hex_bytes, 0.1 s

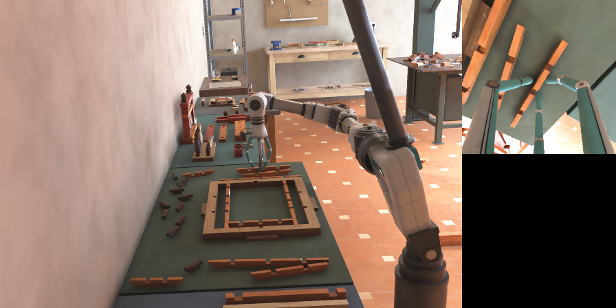R 85 695 2017, 0 100 0, -6 0 100, 32, tips 0 -23 200, 19 11 200, -20 11 199. Base. Camera 710, -2 29 96, 100 6 0

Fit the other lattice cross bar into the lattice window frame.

8058037FD800800800D03800800800800800800800800800800800800
